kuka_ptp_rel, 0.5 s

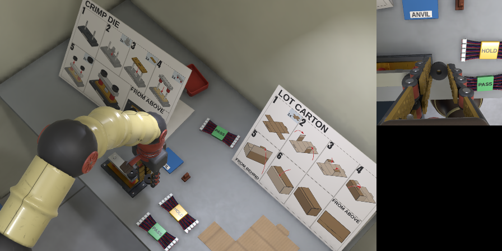R joints 16 23 35 86 0 36 13, 589 -163 872, 0 0 -100, -49 -87 0, 26. Torso joints 244. Base. Camera -167 -394 2489, 51 9 -86, 27 -96 6

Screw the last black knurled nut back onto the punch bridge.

PTP_REL {A1 -3.35, A2 -1.56, A3 -1.00, A4 0.23, A5 -0.36, A6 2.27, A7 -31.98}
GRIP(16.4)
